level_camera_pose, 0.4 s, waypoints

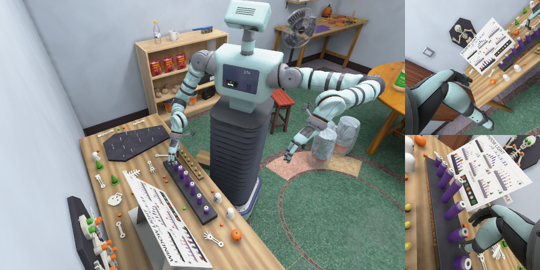R -156 852 807, 0 100 0, -38 0 -93, 44, tips 12 11 104, 20 68 106, 6 68 106. L 328 585 581, 0 100 0, 80 0 60, 81, tips 13 10 103, 18 -89 104, 3 -90 105. Base. Camera 957, -1 65 76, 100 2 0
R461713452500600500462500407044t500500500i500500500m500500500 L582646395500600500580500560081t500500500i500500500m500500500 B500500500

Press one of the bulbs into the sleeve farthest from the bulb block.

R461705465500600500475500403045
